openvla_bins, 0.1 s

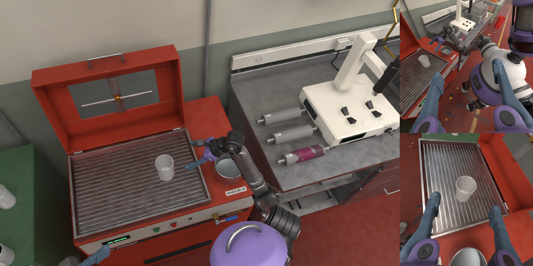R -36 90 1240, -77 27 58, 14 -82 56, 100. L -179 290 672, 69 -18 70, 72 26 -64, 100. Camera 1314, 2 -56 -83

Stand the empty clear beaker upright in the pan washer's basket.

done
